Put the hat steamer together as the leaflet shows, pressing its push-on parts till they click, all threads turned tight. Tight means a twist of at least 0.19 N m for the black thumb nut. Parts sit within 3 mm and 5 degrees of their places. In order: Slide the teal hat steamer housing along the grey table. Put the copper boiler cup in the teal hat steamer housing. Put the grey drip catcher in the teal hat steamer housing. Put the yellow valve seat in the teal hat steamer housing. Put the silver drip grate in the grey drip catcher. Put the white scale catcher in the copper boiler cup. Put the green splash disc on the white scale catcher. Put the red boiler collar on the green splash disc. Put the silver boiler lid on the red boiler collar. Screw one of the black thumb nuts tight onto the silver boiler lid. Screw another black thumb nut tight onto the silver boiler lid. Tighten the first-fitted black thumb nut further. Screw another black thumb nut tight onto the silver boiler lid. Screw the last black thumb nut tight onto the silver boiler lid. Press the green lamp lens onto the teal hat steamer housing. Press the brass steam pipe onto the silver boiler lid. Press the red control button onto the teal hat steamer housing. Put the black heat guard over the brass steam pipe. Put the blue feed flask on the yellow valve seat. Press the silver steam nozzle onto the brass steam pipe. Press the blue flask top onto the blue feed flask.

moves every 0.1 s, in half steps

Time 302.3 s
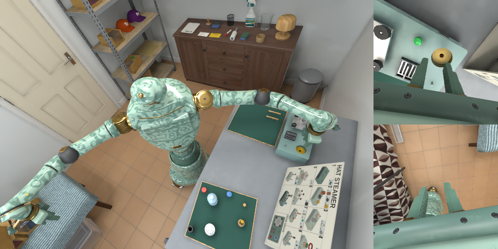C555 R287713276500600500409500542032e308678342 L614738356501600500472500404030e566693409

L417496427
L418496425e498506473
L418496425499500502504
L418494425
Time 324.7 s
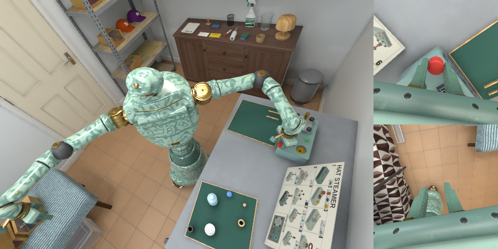C555 R287703276500600500409500542032e310664342 L588738358500600499482501598029e564676427

L553512523501484498500
L530530512
L511538504
L502526501
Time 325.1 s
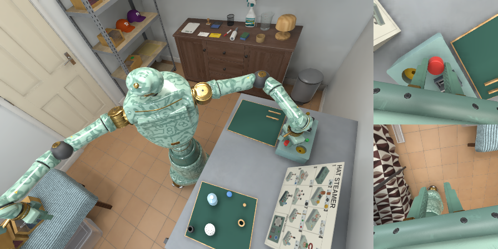C555 R287703276500600500409500542032e310664342 L595743362500600500475500597029e565676426

hold
hold
hold
L497502501
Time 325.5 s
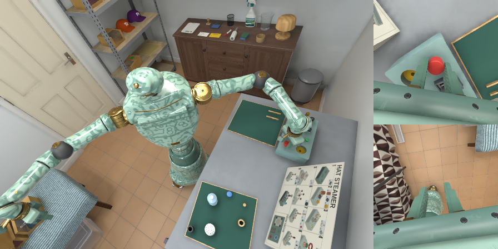C555 R287703276500600500409500542032e310664342 L595744362500600499476501597029e565676426

L497506503
L499506504
L499506502
L500508500
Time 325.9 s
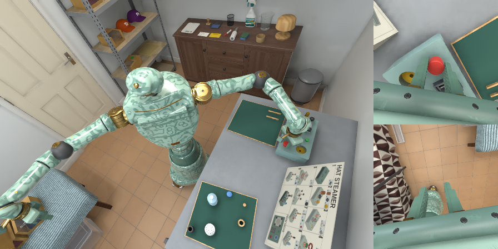C555 R287703276500600500409500542032e310664342 L595746362500600499476501597029e565676426

L500510500
hold
hold
hold
L499510502
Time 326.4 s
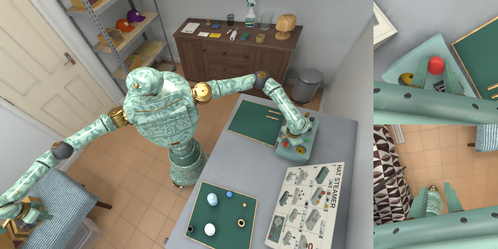C555 R287703276500600500409500542032e310664342 L595747362501600499476501597029e565677426

L499520502
L499524502
L498520499
L497524501
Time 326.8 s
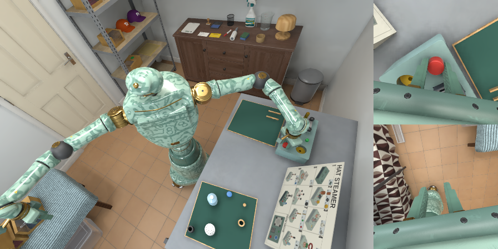C555 R286703276500600500409500542032e310664342 L595749362501600499475501597029e565677425

L497526501
hold
L497526501501500503500
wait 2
L497510501
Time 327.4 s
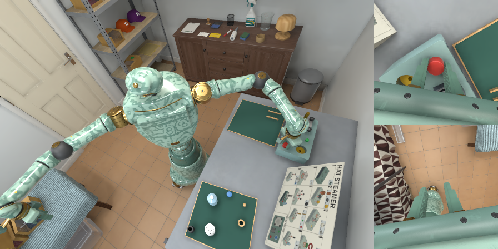C555 R286703276500600500409500542032e310664342 L595749362501600498475502597029e565677425

L497496501
L497494501
L497492501
hold
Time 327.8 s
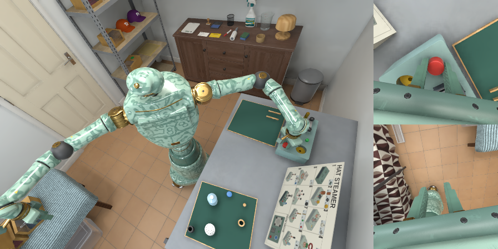C555 R287703276500600500409500542032e310664342 L595749362501600499475501597029e565677426

hold
L497492501502500501510
L497492501502500501508
hold
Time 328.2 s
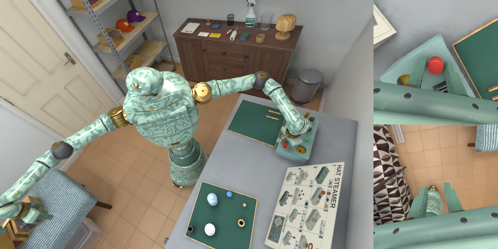C555 R287703276500600500409500542032e310664342 L595748362501600499475501597037e565677426

hold
L502498501
L500480500
R499500502 L498462499
